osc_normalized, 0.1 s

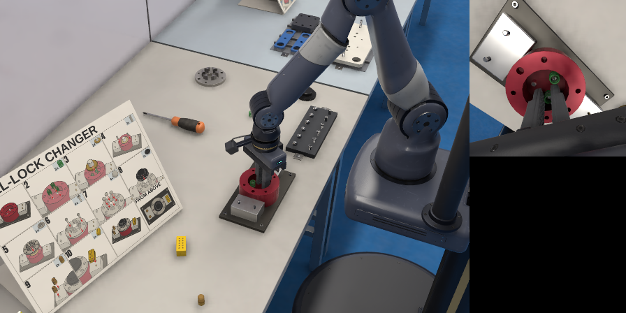R 367 187 46, 0 0 -100, 86 -51 0, 12. Base. Camera 5 1190 1069, 30 -69 -66, -91 -40 0

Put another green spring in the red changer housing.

[-0.003, 0.002, 0.002, 0.000, 0.000, 0.000, 0.50, 0.000, 0.000, 0.000]
